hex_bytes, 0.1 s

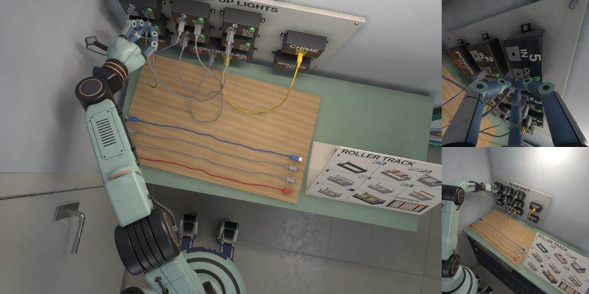R -184 835 383, 34 41 85, 70 -72 7, 7, tips 0 -14 146, 5 3 142, -12 8 146. Base. Camera 2015, 2 100 8, 100 -2 0

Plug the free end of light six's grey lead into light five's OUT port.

80880080E8127EC7F6FFF800800800800800800800800800800800800
